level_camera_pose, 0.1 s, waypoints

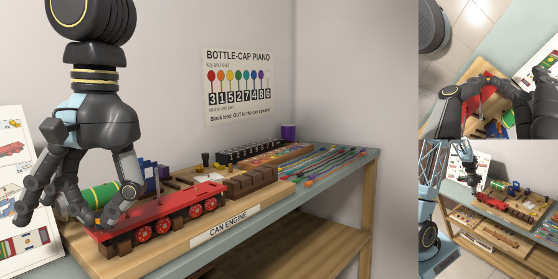R -171 174 384, -11 99 1, -98 -11 16, 5, tips 0 -15 175, 30 99 175, 0 13 178, -30 107 171. Camera 280, -1 19 98, 100 6 0
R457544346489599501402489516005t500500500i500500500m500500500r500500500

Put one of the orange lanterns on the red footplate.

R457545346491600500402491516000t500525487m500459474r500497502
